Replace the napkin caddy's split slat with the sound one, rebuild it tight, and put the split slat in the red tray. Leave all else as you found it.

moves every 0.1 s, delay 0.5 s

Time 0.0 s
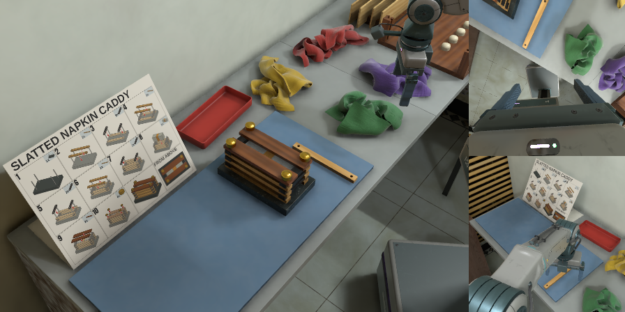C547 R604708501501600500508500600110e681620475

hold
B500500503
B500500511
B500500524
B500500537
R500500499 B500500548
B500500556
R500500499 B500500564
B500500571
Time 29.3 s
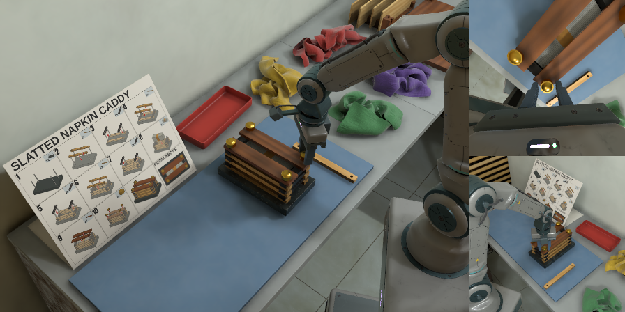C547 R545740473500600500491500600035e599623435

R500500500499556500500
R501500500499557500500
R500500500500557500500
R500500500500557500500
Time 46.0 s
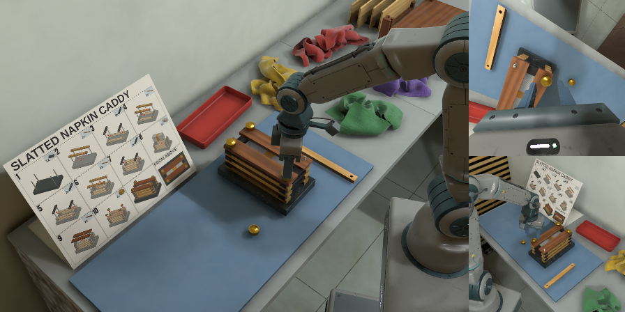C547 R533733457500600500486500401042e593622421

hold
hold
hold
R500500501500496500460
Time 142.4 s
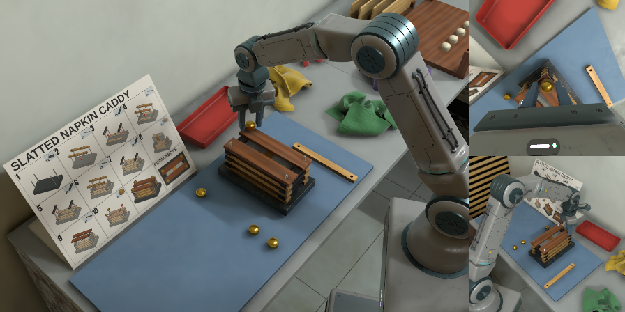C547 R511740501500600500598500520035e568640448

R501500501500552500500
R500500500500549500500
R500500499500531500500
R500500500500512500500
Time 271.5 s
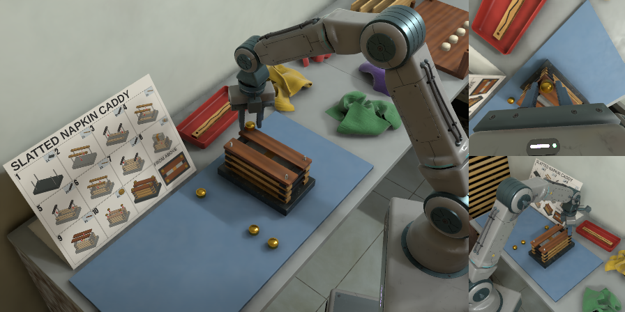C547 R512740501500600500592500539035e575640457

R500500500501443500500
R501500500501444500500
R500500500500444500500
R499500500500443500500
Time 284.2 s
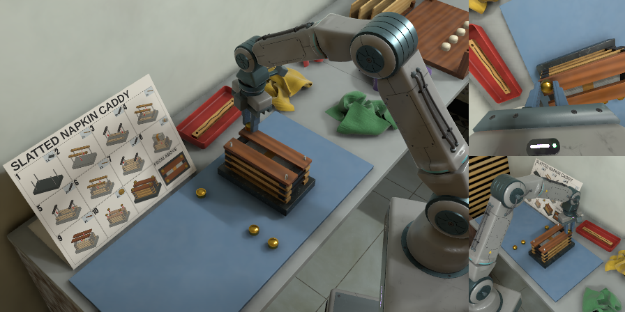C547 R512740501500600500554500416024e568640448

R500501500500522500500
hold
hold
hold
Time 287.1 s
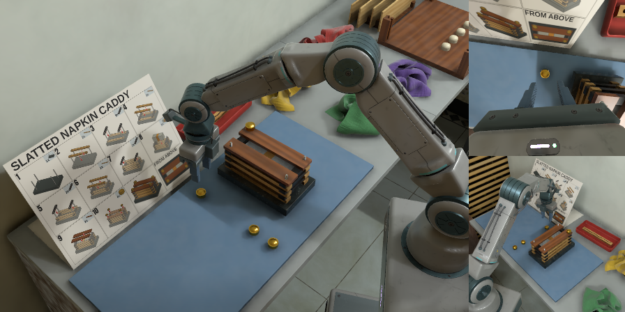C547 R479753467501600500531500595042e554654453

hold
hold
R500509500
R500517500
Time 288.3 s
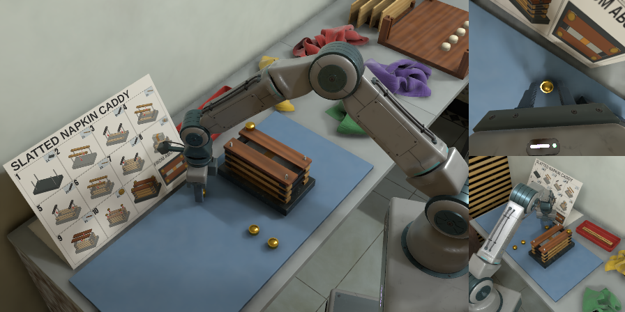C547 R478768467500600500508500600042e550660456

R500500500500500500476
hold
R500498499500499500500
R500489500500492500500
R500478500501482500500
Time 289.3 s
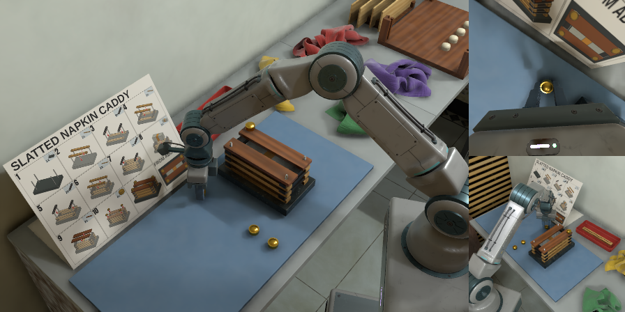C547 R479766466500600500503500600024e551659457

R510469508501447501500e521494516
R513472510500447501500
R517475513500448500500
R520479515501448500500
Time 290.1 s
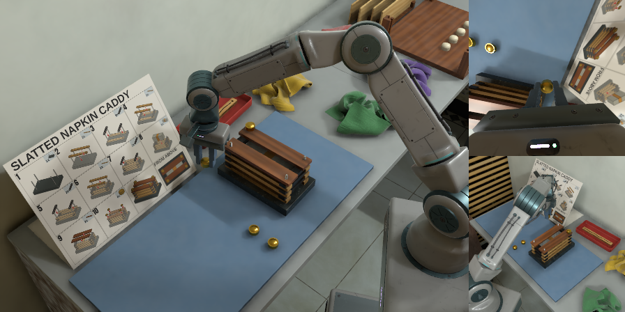C547 R484740470500600500403500523024e566652466

R522502516500455501500e524507521
R513506511500470500500
R504506504501486500500
R500505500
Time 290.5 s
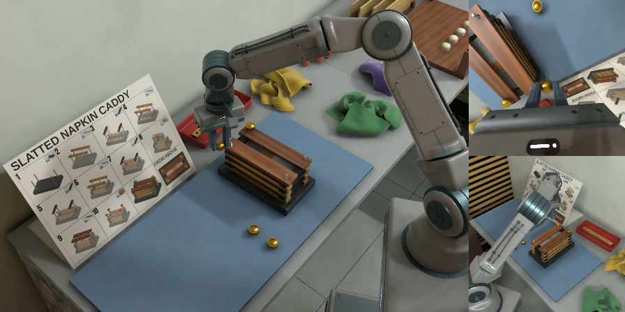C547 R494733479500600500420500440024e580650475

hold
hold
R500500500
hold
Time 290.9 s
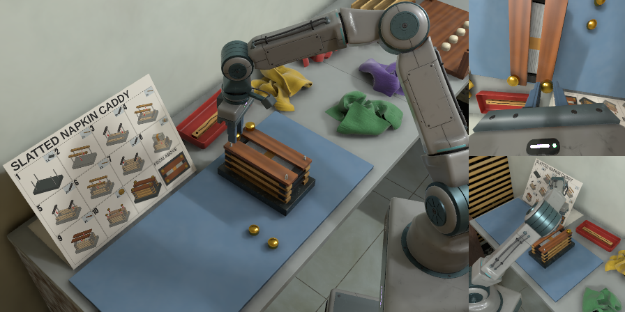C547 R502734485500600500462500407024e586652481

hold
R500500500
hold
hold
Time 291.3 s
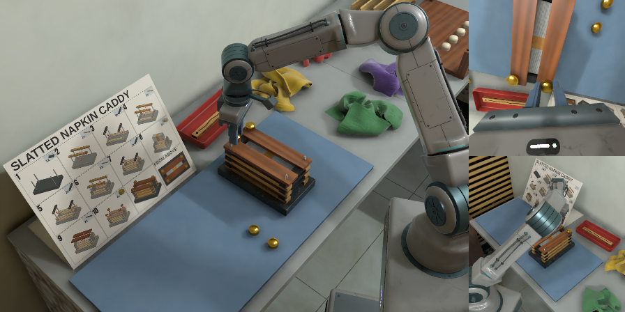C547 R502735484500600500464500407024e586652481

R494502502
R489505505
R491506505
R496504502
R499502500500500500500
R500502500
R500503500
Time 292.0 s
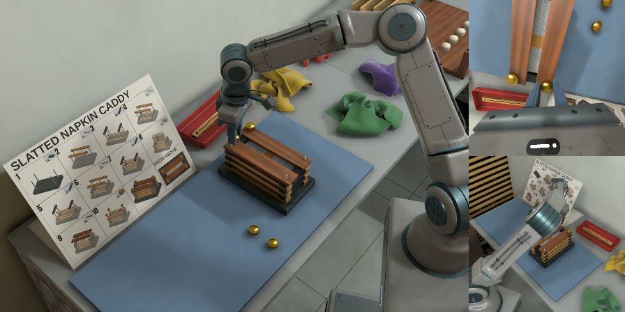C547 R500735485500600500464500407024e585653481

R501504500
hold
hold
hold
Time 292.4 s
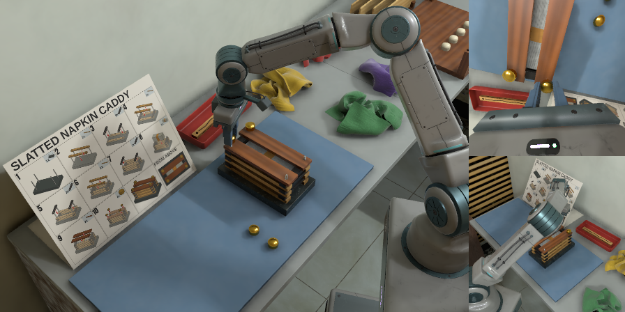C547 R498737486500600500464500407024e583655482

R500501500500504500500
R500503500500511500500
R500503500499528500500
R500501500499546500500
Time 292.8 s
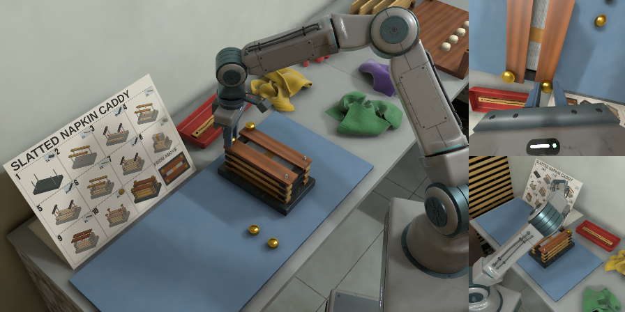C547 R499739486500600500464500407024e583656482

R499500500500555499500
R500500500500556499500e494489485
R500500500500557500500
R500500501500557500500
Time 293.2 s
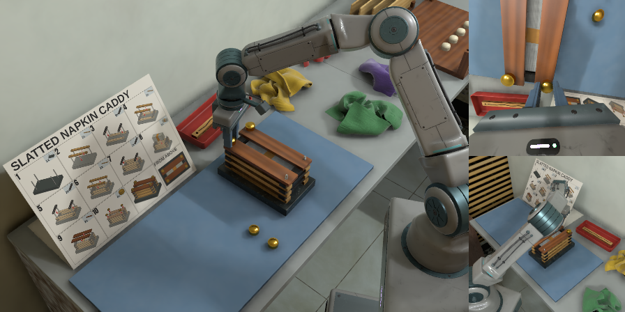C547 R499739486500600500453500412024e582655482

R500500501499557500500
R500500501499557500500
R500500500499557499500
R500501500500557499500e493494487
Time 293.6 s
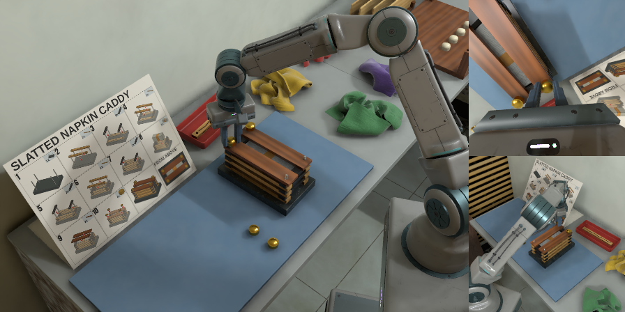C547 R499740486500600500402500482025e580649474

R500501500499556499500
R500501500499556499500
R500501500499557499500
R500501500499557499500
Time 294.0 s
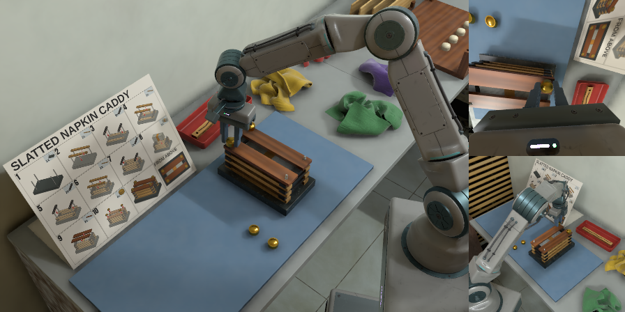C547 R499740486499600500421500561024e577645467

R500501500499557499500
R500501500499557500500
R500501500499557500500
R500501500499557500500
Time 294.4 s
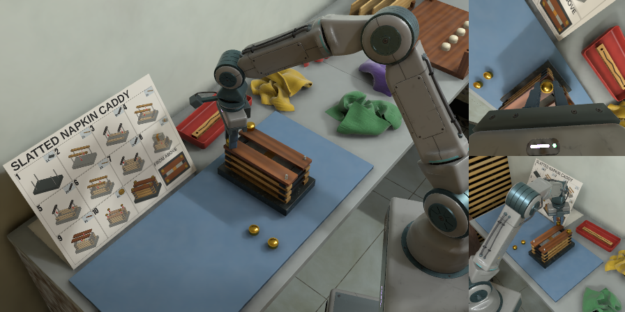C547 R499740486499600500481500598024e575643463

R500501500499557500500e494499490
R500501500499557500500
R500501500499557500500
R500501500499557500500
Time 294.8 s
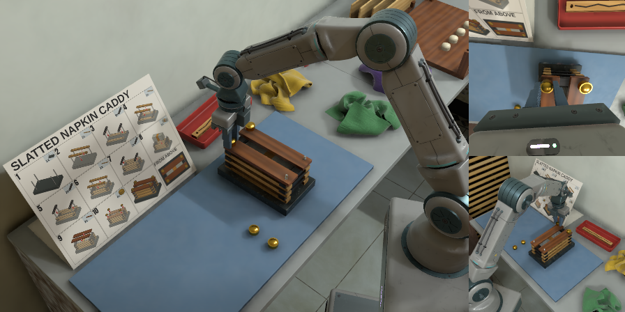C547 R499740486500600501569500573024e570641454

R499501500499556500500
R499501500499556500500
R499501500499557500500
R499501500500553500500e494501491
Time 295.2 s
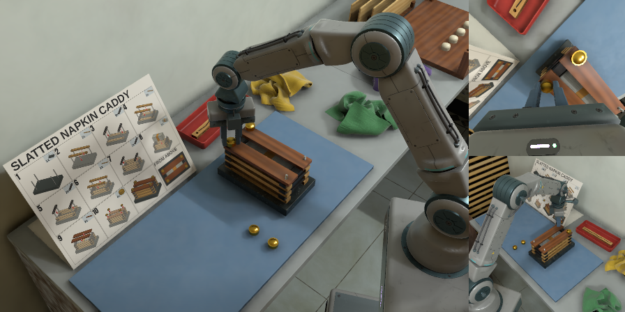C547 R499740486500600501600500498024e567640449

R499501500500534500500
hold
hold
hold
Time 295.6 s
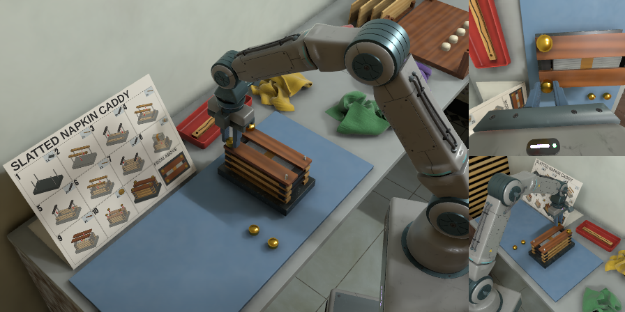C547 R499740486501600500573500432024e564641445

R499501500500496500511
R499501500500489500500
R500501501500471500500
R501500500500453501500
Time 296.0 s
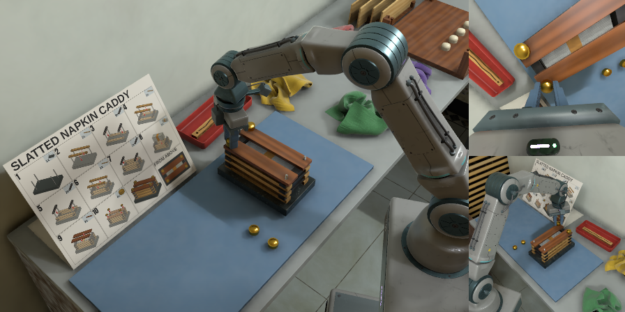C547 R499740486501600500540500408024e563641442

R501500500500444501500
R500499500500443500500
R500499500501443500500
R500500500501443500500
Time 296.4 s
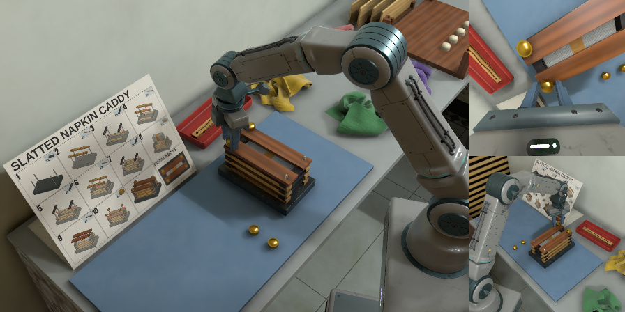C547 R498740486501600500550500414035e563641442

R500500500500443500500
R500500500500443500500
R500500500500444500500e509502516
R500499500501444500500
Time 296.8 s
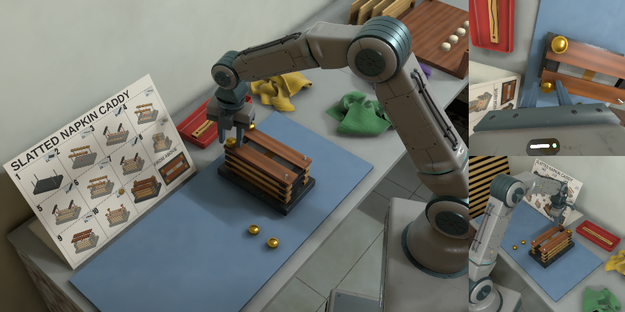C547 R498740486500600500597500476035e566641447

R500499501501443500500
R500500500500443500500
R500500500500443500500
R500500500500443501500
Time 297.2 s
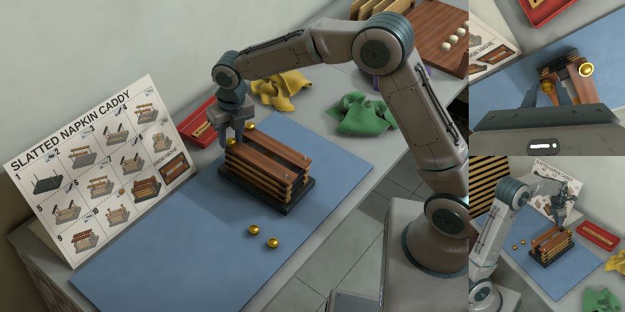C547 R499740486500600500576500564035e570641454

R500500499500443501500e509505517
R501499500501444500500
R500500500501444500500
R500500500501443501500
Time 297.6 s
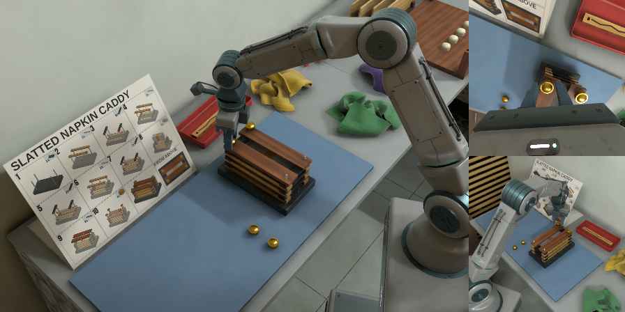C547 R498740486500600500503500600035e573643460

R500500500500443501500
R501499500500443500500e508511518
R500499500501443500500
R500500500501444501500
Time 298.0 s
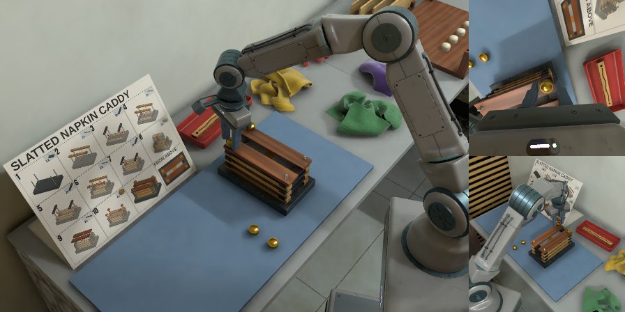C547 R499740486500600500436500577035e575644465

R500500500500444501500
R500500500500443500500
R500500500501443500500
R500500500501447501500e506514517
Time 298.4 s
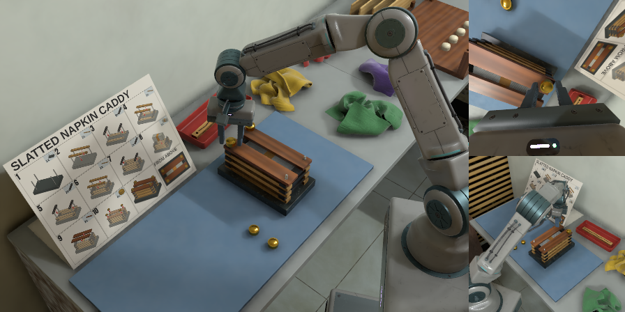C547 R499740486500600500400500493035e579649473

R501500500500467501500
R501500500500488500500
R500500499500498500500
hold
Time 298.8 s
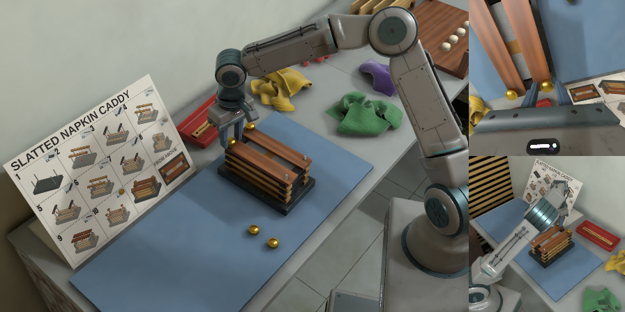C547 R499740486501600500438500422035e581654480

hold
R500500500500504500465
R500500500500511500500
R500500500500529500500
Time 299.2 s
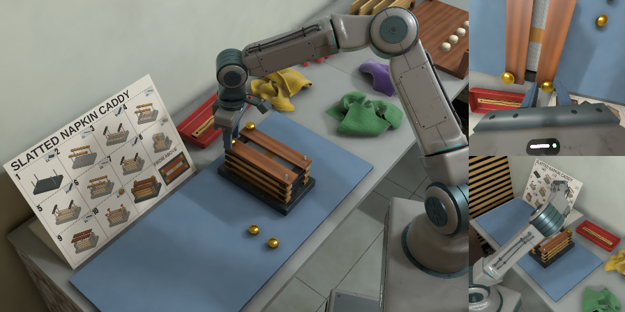C547 R499740486500600500464500407035e583656483

R500500500499546499500
R500500500499555499500
R500500500499557499500
R500500500500557499500
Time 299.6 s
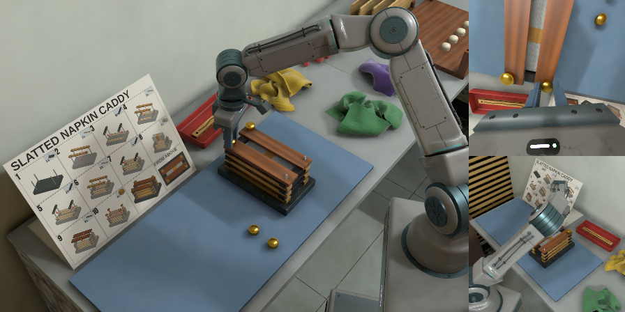C547 R499740486500600500460500408025e583656483

R500500500499557499500e494491486
R500500500499557499500
R500501500499557499500
R500501500500557499500
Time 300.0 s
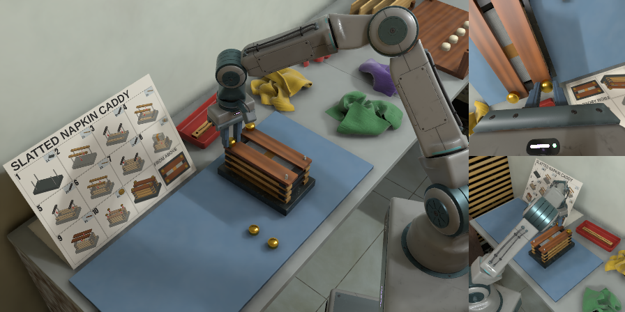C547 R499740486500600500412500453024e581652478

R500501500499557499500
R500501500499556499500
R500501500499556499500e493496488
R500501500499557499500
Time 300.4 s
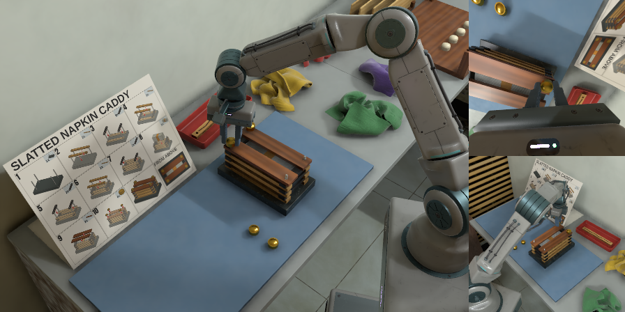C547 R499740486500600500406500534024e578647471

R500501500499557499500
R500501500499557499500
R500501500499557500500
R500501500499557500500
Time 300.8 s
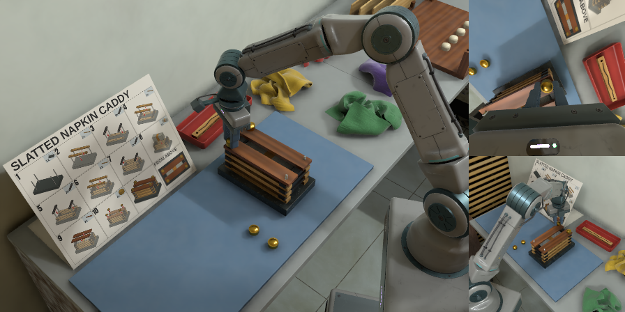C547 R499740486499600500471499596024e574643462

R500501500499556500500
R500501500499556500500e494499491
R500501500499557500500
R500501500499557500500
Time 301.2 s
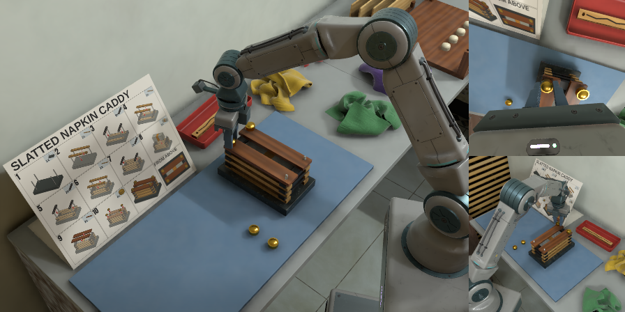C547 R499739486500600501543499590024e572642457

R500502500499557500500
R500502500499557500500
R500502500499557500500
R500502500499557500500
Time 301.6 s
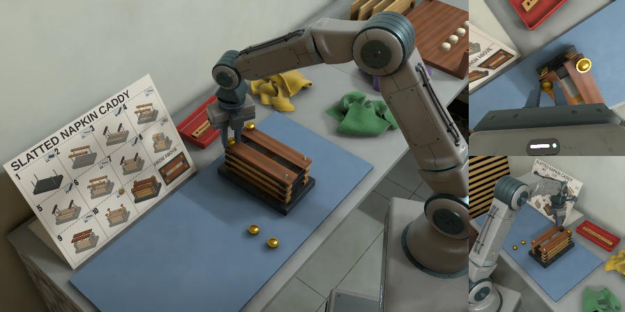C547 R499739486500600501598500519024e568640451

R500502500499553500500
R500502500500533500500
R500502500500512500500
R500502500500502500500
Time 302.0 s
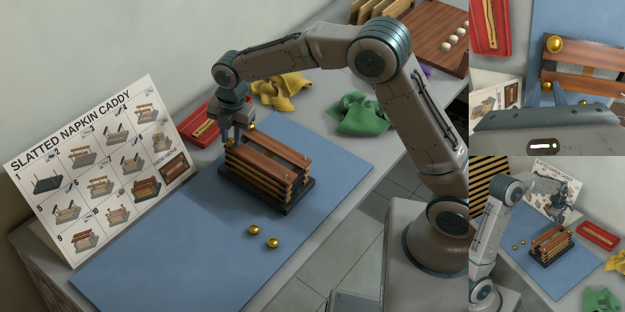C547 R499739486500600500580500440024e565640445

hold
R500502500500499500511
R500502500500495500500
R500501501500489500500
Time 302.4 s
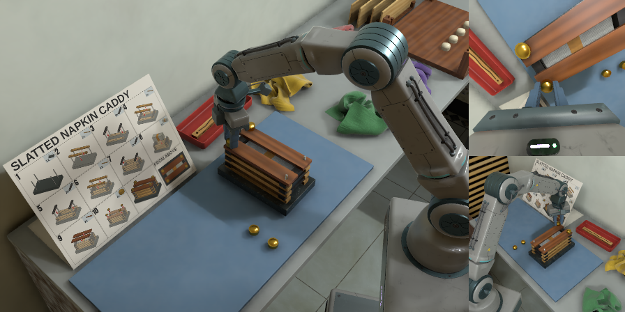C547 R499739486500600500541500409024e563640441

R500500501500471500500e506500510
R500499500500453500500
R500499500500445500500
R500499499501443500500
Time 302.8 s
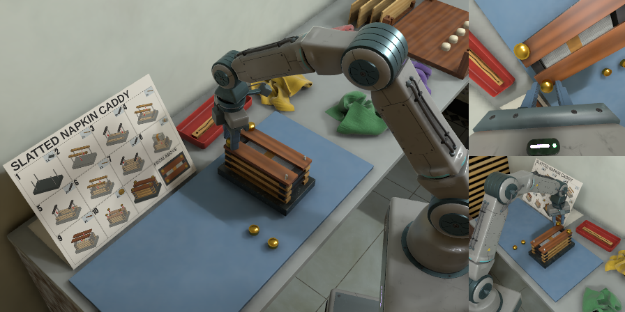C547 R499740486500600500541500409035e562640441

R500500500501443500500
R500500500500443500500
R500500500500443500500
R500500500500443500500e509502516
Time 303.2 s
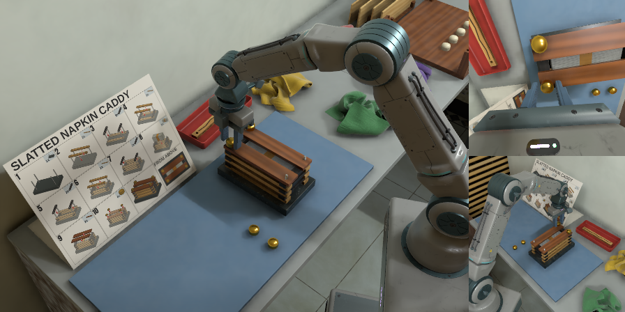C547 R499740486500600500579500439035e564641445

R500500500500444500500
R500500501500444501500
R500500500501443501500
R500500499501443500500
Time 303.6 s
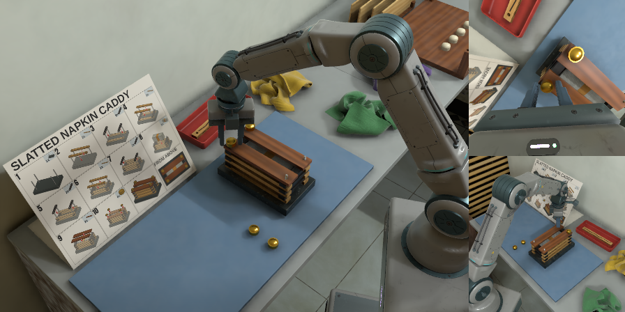C547 R499740486500600500598500518035e567641449

R500500500501443500500
R500500500500443500500
R500500500500444500500e508506518
R500499500501444501500
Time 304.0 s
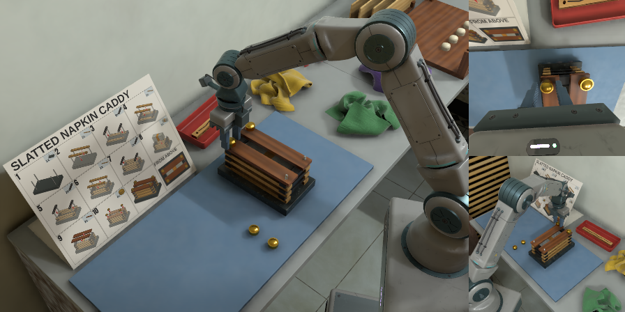C547 R499740486500600500553500585035e571642456

R500500500501443501500
R500500500501443500500
R500500500500443500500
R500500500500443500500
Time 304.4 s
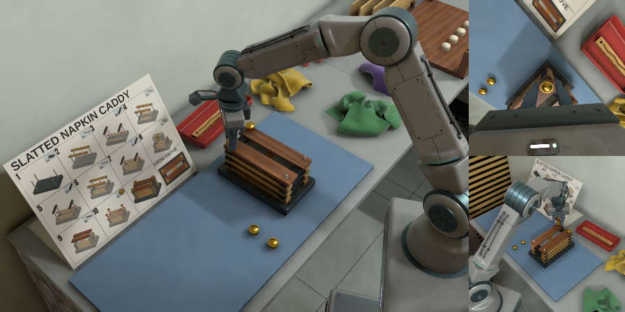C547 R499740486500600500463500593035e574644463

R501499500501443501500e508511518
R500500500501444501500
R500500500500444500500
R500500500500443500500
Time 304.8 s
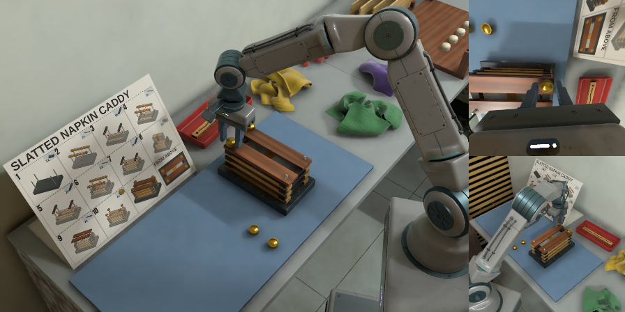C547 R499740486500600500410500544035e577646468

R500500500501443501500
R501500500501447501500
R500500500500467500500
R500500500500488500500
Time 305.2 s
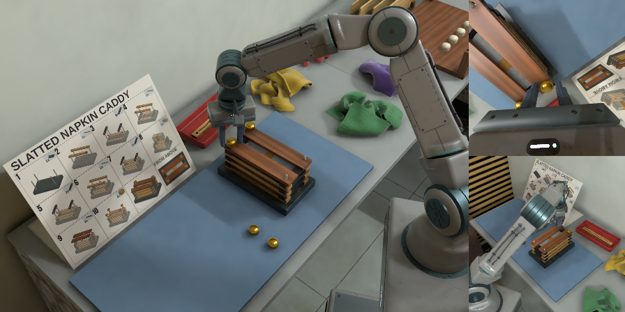C547 R499740486500600500411500454035e580651477

R500500500500498500500
hold
hold
R500500500500504500465
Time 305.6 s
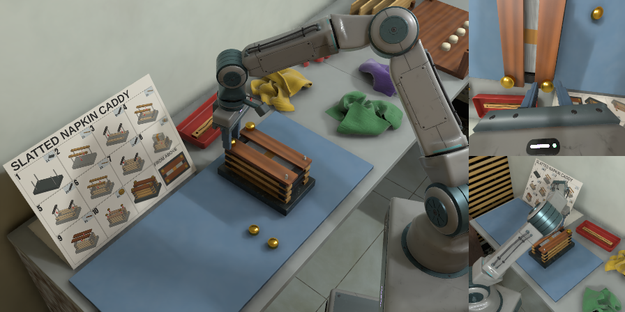C547 R499740486500600500462500408035e582656482

R500500499500511500500
R500500500500529500500e498495494
R500500500499546500500
R500500500499555499500
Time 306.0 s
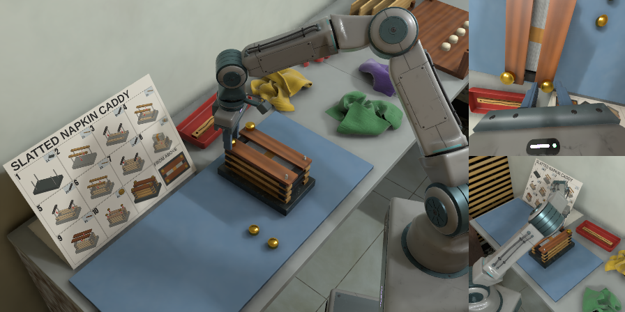C547 R499740486500600500464500407035e582656482

R500500500499557499500
R500500500499557499500
R500500500500557499500
R500500500500557499500e493491486
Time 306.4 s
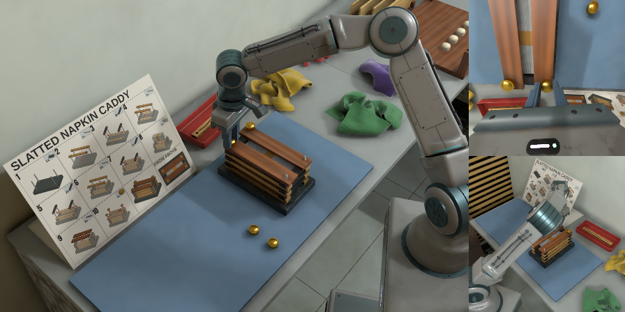C547 R499740486500600500438500421024e582655481

R500500500499557499500
R500500500499557499500
R500500500499557499500
R500501500499556499500
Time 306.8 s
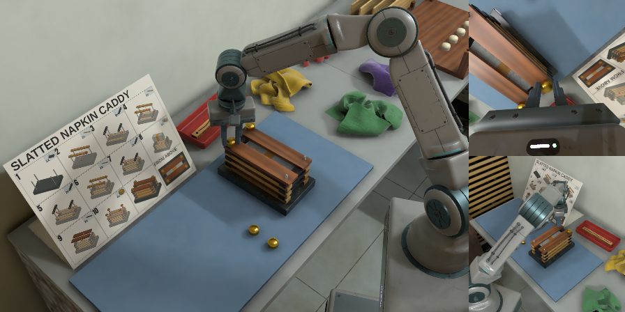C547 R499740486500600500400500503024e579648472

R500501500499556499500
R500501500499557499500
R500501500499557499500
R500501500499557499500e493498489
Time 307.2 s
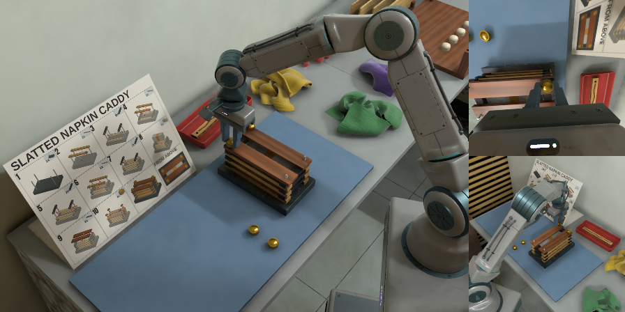C547 R499740486499600500435499576024e576644466

R500501500499557500500
R500501500499557500500
R500501500499557500500
R500501500499557500500
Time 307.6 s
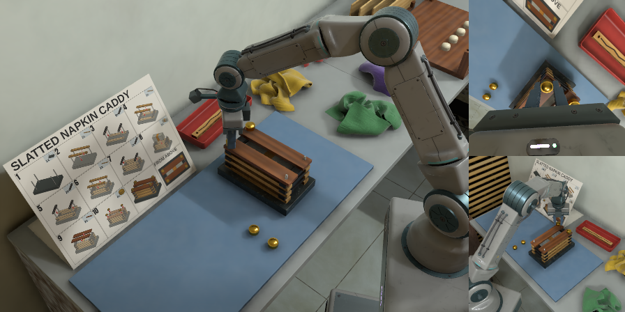C547 R499740486500600501513499599024e572642459

R500501500499556500500
R500501500499556500500
R500501500499557500500e494500491
R500501500499557500500
